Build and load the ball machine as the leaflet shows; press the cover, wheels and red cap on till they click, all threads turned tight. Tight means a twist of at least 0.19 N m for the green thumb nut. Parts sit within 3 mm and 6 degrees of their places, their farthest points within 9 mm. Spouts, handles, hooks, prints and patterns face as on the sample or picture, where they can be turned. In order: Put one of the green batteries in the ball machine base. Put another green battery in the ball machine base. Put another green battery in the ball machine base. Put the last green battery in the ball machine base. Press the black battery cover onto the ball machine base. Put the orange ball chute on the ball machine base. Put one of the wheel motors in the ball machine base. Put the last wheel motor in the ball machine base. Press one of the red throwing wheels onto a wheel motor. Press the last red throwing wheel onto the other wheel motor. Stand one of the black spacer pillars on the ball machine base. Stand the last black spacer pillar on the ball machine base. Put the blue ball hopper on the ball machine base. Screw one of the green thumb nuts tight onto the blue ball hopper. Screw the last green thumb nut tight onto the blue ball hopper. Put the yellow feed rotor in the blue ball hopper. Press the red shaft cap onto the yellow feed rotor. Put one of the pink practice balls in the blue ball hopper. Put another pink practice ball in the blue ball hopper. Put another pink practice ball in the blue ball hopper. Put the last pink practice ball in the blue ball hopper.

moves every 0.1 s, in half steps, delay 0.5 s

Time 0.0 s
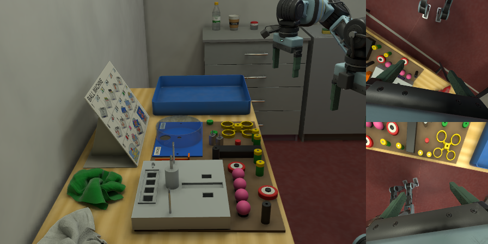C525 R590611586500600499463501593110e645571639 L606608479500600500536500407110e651568418

hold
R490500497
R474500494
R450500489
R427502485
R419502487
R423502494
R447500512
R481500535
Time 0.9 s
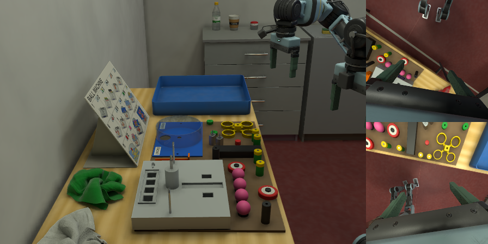C525 R584611585500600499463501593110e641568636 L606608479500600500536500407110e651568418

R509500549
R526502553
R526502542
R516500526
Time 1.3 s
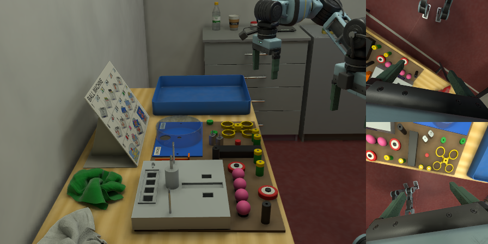C525 R569612584501600499463501593110e632564629 L606608479500600500536500407110e651568418

R506500510
hold
R500500500
hold
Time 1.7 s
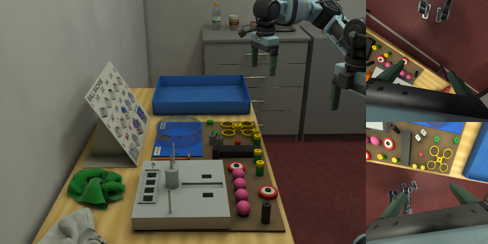C525 R572612594500600498463501593110e637571636 L606608479500600500536500407110e651568418

hold
B502498497
B506494490
B512488481
B518482471
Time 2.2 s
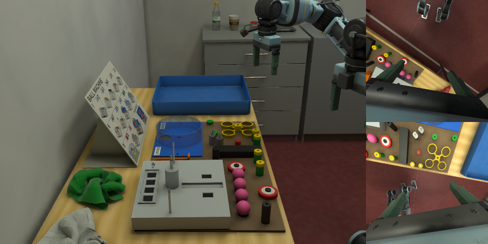C525 R573612596500600499463501593110e638571637 L606608479500600500536500407110e651568418

B524476462
B529472455
B532468450
B534465445
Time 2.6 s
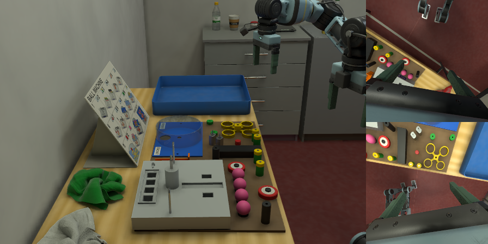C525 R573611601500600499466501594110e638571640 L603608483500600500533500406110e645568421

B535463442
B536462441
B535463442
B534465444
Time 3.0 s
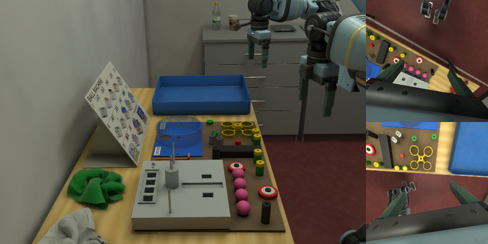C525 R569611625500600499478501598110e639571655 L583608504500600500521500402110e618568437

B532467448
B529471454
B524476461
B519481468
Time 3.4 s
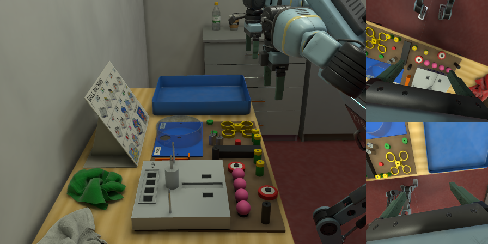C525 R570612658499600499496501600110e645571675 L562608537500600500503500400110e585568464

B514486477
B508492487
hold
hold
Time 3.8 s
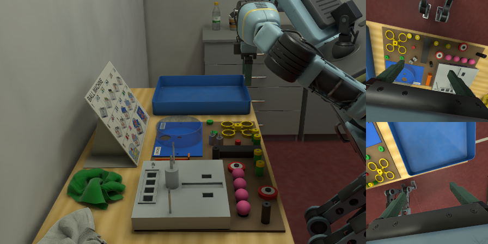C525 R574612684499600499510501599110e651571690 L550608565500600500489500401110e562568490

hold
hold
hold
hold
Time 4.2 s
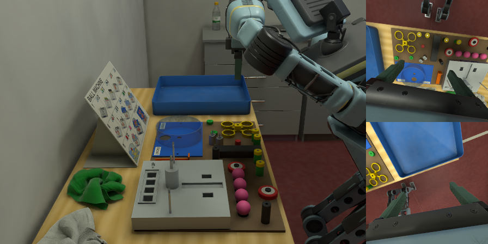C525 R577612692499600499515501599110e654571695 L547608575500600500484500401110e555568499

hold
L504510500500504500500
L509522500500512500500
L517544502500520500500
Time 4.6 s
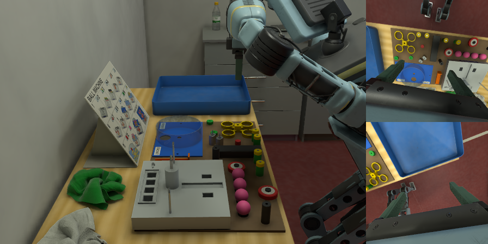C525 R577612691499600499515501599110e654571695 L547608574500600500484500401110e556568498

L523562502500526500460
L528578502500532500460
L530586503500534500460e482536496
L530590503500536500460e482536500
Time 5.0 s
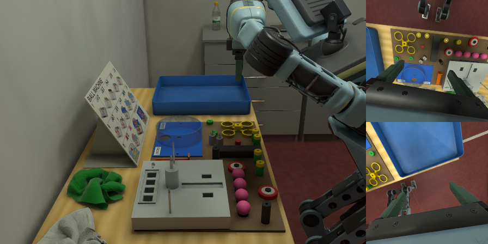C525 R577612691499600499515501599110e654571695 L548610574500600500480500402110e555569498

L530590501500536500460
L532590502500536500473
L532590502500536500500
L530588503500536500500
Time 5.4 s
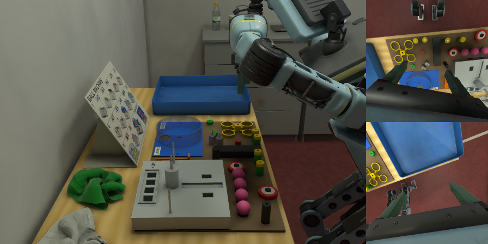C525 R577612691499600499515501599110e654572695 L554626574500600500459500409080e551576497

L528584502500534500500e489540514
L525570503500528500500
L519554502500520500500
L511534501500512500500
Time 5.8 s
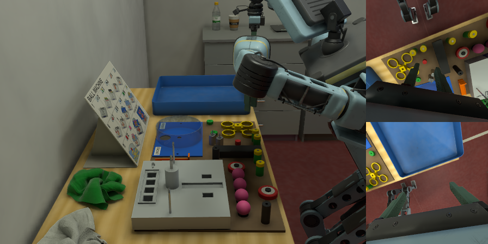C525 R577612691499600499515501599110e654571695 L561646575500600500435500424039e547586499

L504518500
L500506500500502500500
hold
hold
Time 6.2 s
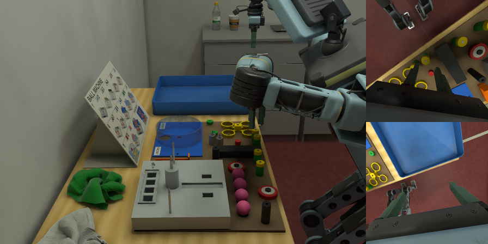C525 R577612692499600499515501599110e654571695 L566661575500600500421500439039e545594502

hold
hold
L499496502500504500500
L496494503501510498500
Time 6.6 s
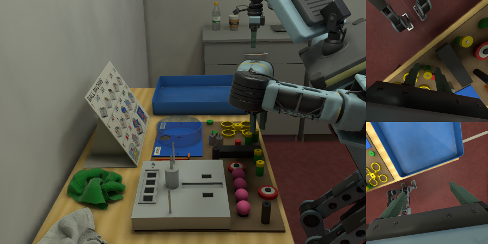C525 R577612691499600499515501599110e654571695 L567664575500600500419500441039e544596502

L494496504501520498500
L491498505500526500500
L490498506500532500500
L489498508500536500500
L488498510500536500500e500502509
L488500510500536500500e500498504
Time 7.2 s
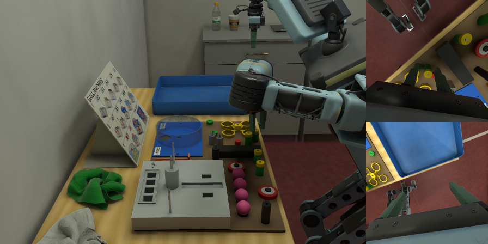C525 R577612691499600499515501599110e654571695 L566663576501600500415501448039e544596502

L489500508500536500500
L489500508500536500500
L487498509502536501500
L488502507500534500500
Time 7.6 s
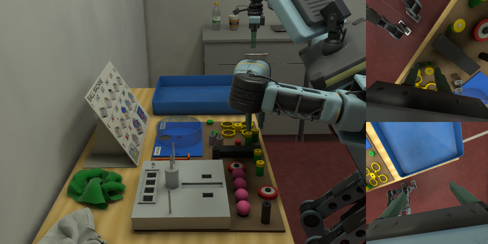C525 R577612691499600499515501599110e654571695 L564662577501600500404501472039e544597503

L491504505500528500500
L493504505500520500500
L496504503499512502500
L499502502
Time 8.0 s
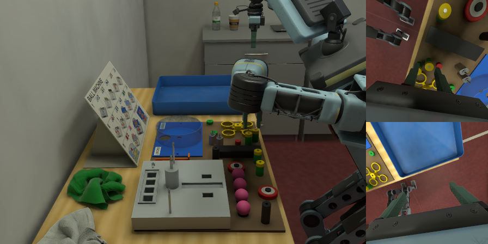C525 R577612691499600499515501599110e654571695 L561662579501600501400501499039e544598504

L500502500500502500500
hold
L500500500
hold
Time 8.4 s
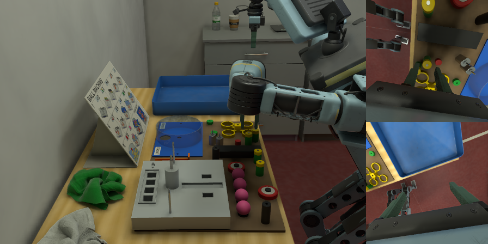C525 R577612691499600499515501599110e654571695 L560663580501600500401501515039e544600505

hold
L500514500
L500528500
L502540501e497518501
L502542501e498516504
L500532500
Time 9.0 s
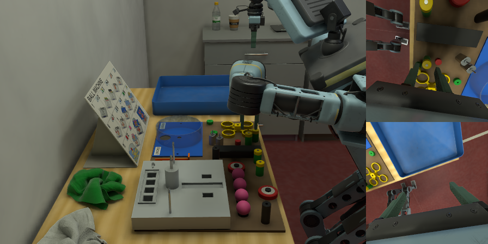C525 R577612691499600499515501599110e654571695 L560663580501600500401501516039e544600505

L500518500
hold
hold
L498500499500500500482
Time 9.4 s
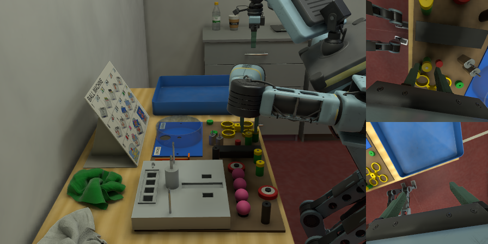C525 R577612691499600499515501599110e654571695 L560670581501600500401501516039e543603506

hold
L500500500
hold
hold
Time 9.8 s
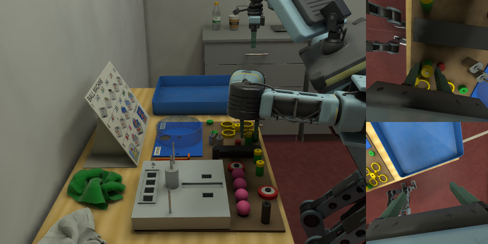C525 R577612691499600499515501599110e654571695 L560673581501600500401501516039e543605506

L500500500500500500494
L500496500
L500484500
L500468500
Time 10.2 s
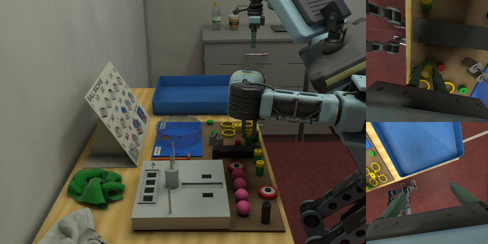C525 R577612691499600499515501599110e654571695 L560673581501600500401501516026e543605506

L497452496
L488438492
L472440480
L456450467
L436464453500502500500e504484446
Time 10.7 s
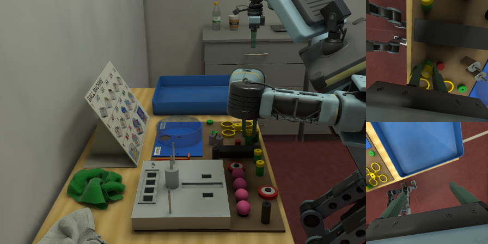C525 R577612691499600499515501599110e654571695 L560670580501600500401501516026e543603506

L422476442e506488438
L415482436e506496436
L414484434500502500500e507502439
L415486432e508506448
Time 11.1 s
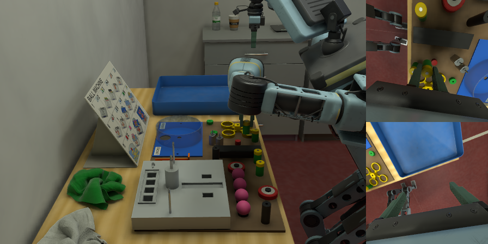C525 R577612692499600499515501599110e654571695 L554658577501600500401501516026e544598500

L417486433e509502453
L418484431499502502500e510502456
L420482428e509502462
L422484427500502500500e510502465
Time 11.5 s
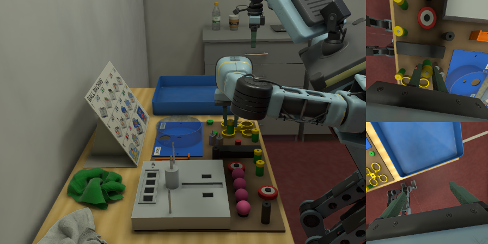C525 R577611691499600499515501599110e654571695 L536653564501600500402501517026e545596486

L426484424500502500500e510496471
L429482423
L430482419499502502500
L434482417500502500500
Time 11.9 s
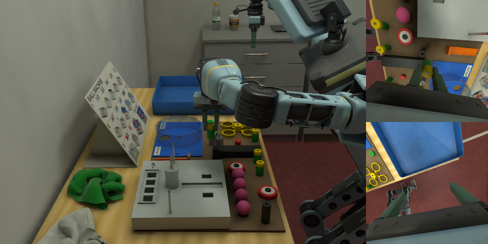C525 R577611691499600499515501599110e654571695 L518650549500600500402500519026e547597477

L436482416500502500500
L440482413e505494489
L444484410499502502500e504492491
L448492410e504500491
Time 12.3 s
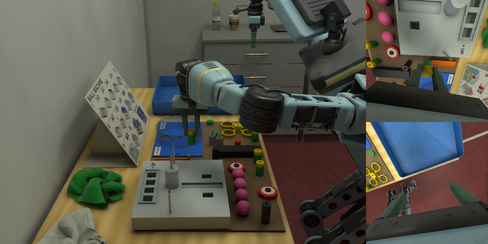C525 R577612691499600499515501599110e654571695 L501646532500600500402500520026e549597471

L453504410500502500500e499506497
L457526415500502500500e500518496
L461544421499502502500e495526497
L466560428e493532501
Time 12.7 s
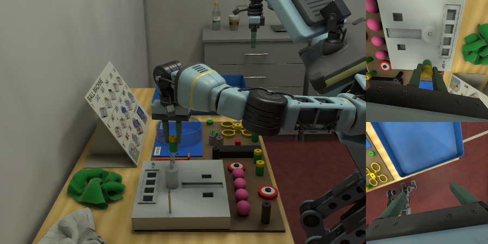C525 R577612691499600499515501599110e654571695 L488642513501600500402501521026e550597468

L471564437499502502500e491528505
L478558454
L485544471
L492526485
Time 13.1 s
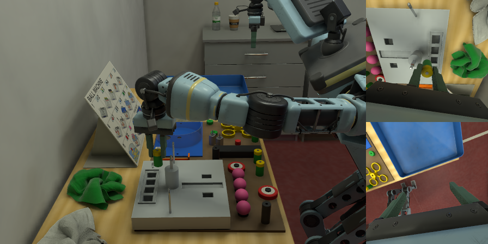C525 R577612691499600499515501599110e654571695 L477647495501600501403501523026e549600468

L496512494
L500504500
hold
hold
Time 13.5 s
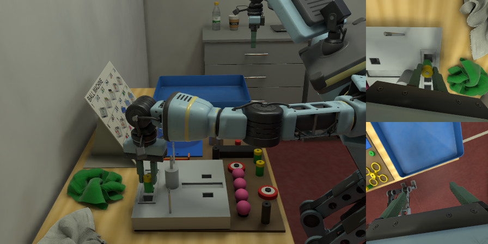C525 R577612691499600499515501599110e654571695 L472659484500600500403500524026e548606469

hold
hold
hold
L500500500
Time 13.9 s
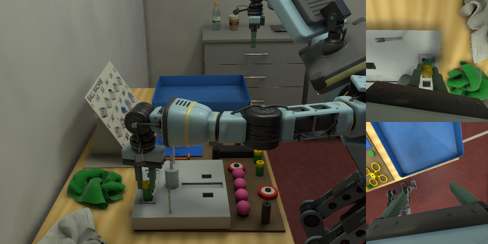C525 R577612691499600499515501599110e654571695 L472661484500600500403500524026e548607469

L500504500498500499500
L500508500
L500510500
L501510498
L500510500
L500510500
L500512500
L500512500
L500512500
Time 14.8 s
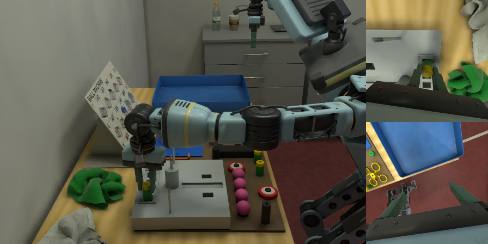C525 R577612692499600499515501599110e654571695 L472663484500600499403501524026e548608469

L500510500
L500510500
L500510500
L500508500
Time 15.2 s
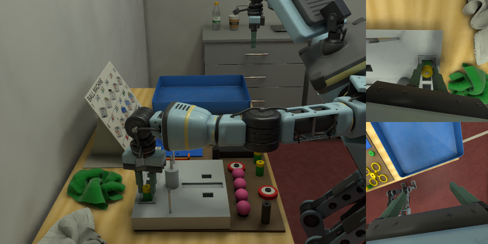C525 R577612692499600499515501599110e654571695 L472665483500600499403500524026e548609469

hold
hold
L500502500500500500510
L500502500500500500508
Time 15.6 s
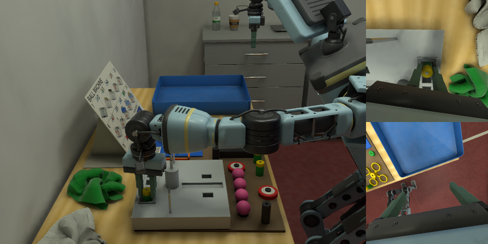C525 R577612691499600499515501599110e654571695 L472668483500600499403500524026e548611469

hold
hold
L500494500
L500480500
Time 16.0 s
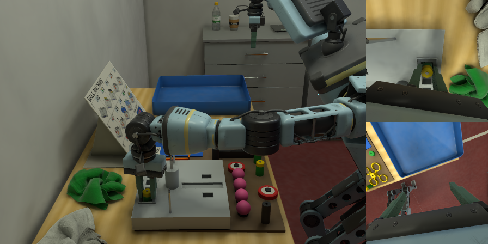C525 R577612691499600499515501599110e654571695 L472668483500600500403500524031e548611469

L504458502
L509438504
L520426510500500500505
L533420518e519456465
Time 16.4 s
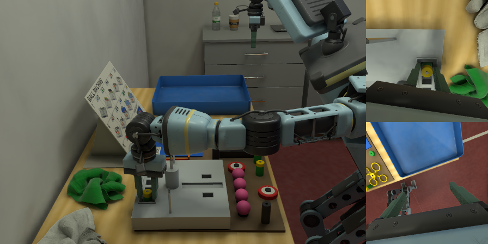C525 R577612691499600499515501599110e654571695 L472668483500600500403500524034e548611469

L549422526e527458458
L563426531e528462456
L571436537e533468456
L576446539
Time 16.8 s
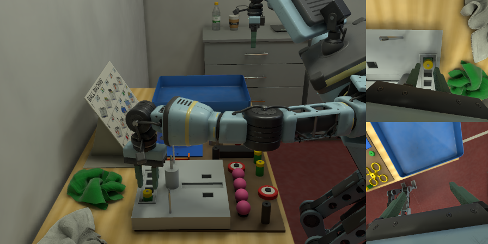C525 R577612692499600499515501599110e654571695 L474656485500600499403500524034e549605466

L584466543
L587490545
L590510548
L592524549e524506469
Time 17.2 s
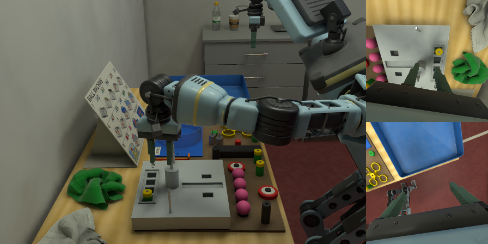C525 R577612691499600499515501599110e654571695 L487640491499600499403500524039e555597456

L592532549e518506477
L592534549e513510482
L592536549e509512486
L592538549e507506490
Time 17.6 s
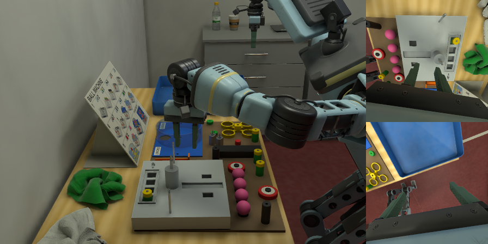C525 R577612691499600499515501599110e654571695 L506636500499600499403500524039e561596448

L591536551
L593534552
L591534551
L588536547
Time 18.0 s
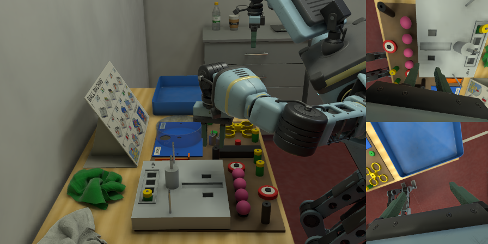C525 R577612691499600499515501599110e654571695 L526643510500600499403500524039e565598443

L577538542
L561540534e479504525
L542540523
L522536511
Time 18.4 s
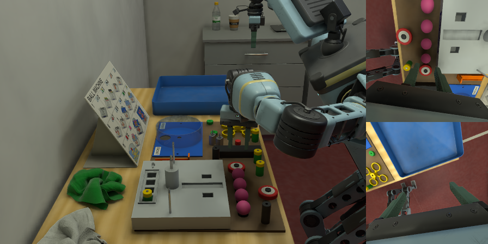C525 R577612691499600499515501599110e654571695 L546651520500600499403500524039e563598445

L509528504
L504516502
L500506500
hold
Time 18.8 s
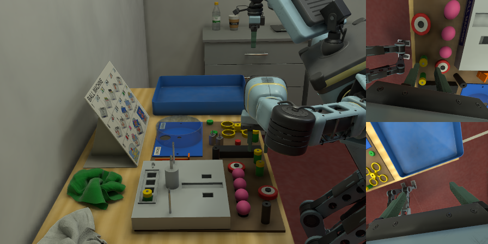C525 R577612692499600499515501599110e654571695 L560659527500600500403500524039e559600450

hold
hold
hold
hold
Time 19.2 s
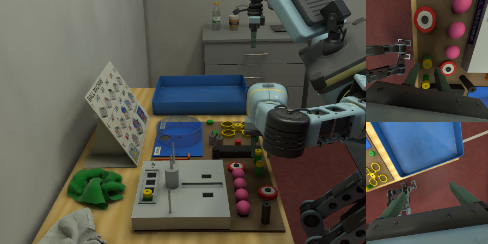C525 R577612691499600499515501599110e654571695 L562663528501600500403500524039e558602450

L500514500
L500528500
L500538500
L499540502
L500532500
L498518499
hold
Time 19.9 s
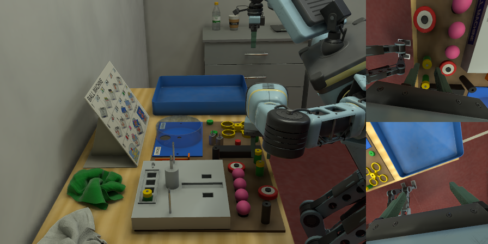C525 R577612692499600499515501599110e654571695 L562665527501600500403501524039e558604450

hold
L500500500502502501482
hold
L502500501500500500500
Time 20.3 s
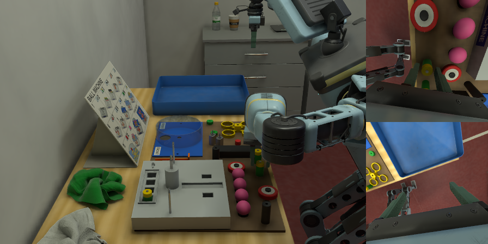C525 R577612691499600499515501599110e654571695 L561672528501600500403501524039e557608451

hold
hold
L500500500500500500494
L498498499
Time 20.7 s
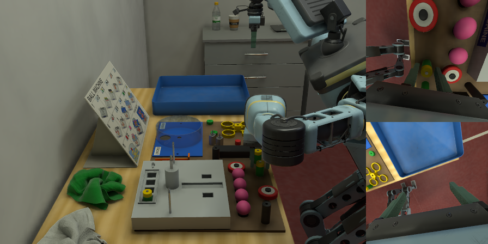C525 R577612692499600499515501599110e654571695 L561673527500600501403500525027e558608450

L496486498
L490472497e504480495
L476458495e507472495
L459448493
L437448487
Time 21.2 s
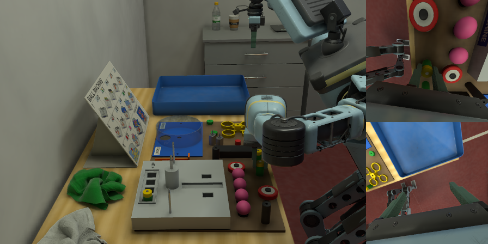C525 R577612691499600499515501599110e654571695 L562673528500600501403500525026e558608450

L419456483
L408464480
L404470478e499486506
L402476477
